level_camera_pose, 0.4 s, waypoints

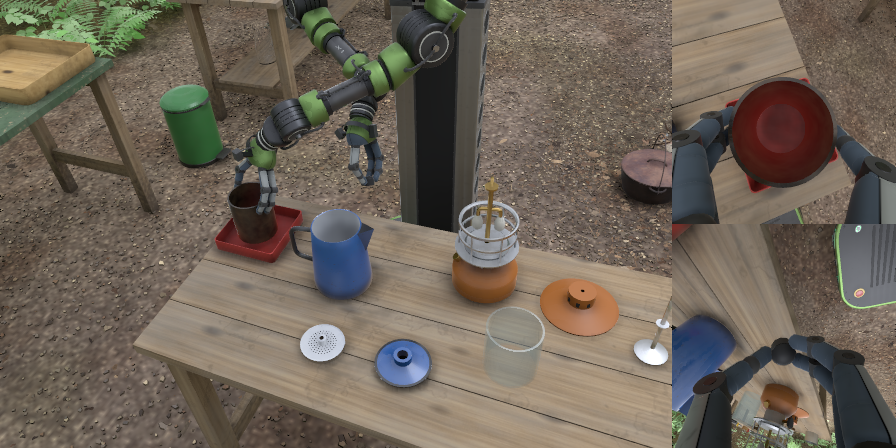R -17 897 1173, 7 91 -42, 59 30 75, 18, tips 0 -20 144, 12 14 146, -12 15 146. L -307 874 1104, -37 87 -33, -66 0 75, 97, tips 0 57 146, 12 -57 147, -12 -57 147. Base. Camera 1002, -7 66 74, 99 11 0
R496724543507591458559530575018t500500500i500500500m500500500 L423719526463587467434500575097t500500500i500500500m500500500 B500500500

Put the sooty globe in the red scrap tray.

R496724543507591458559530575003t500516495i500491497m500483492 L423723526462587467434500575082t500486501i500513501m500512501
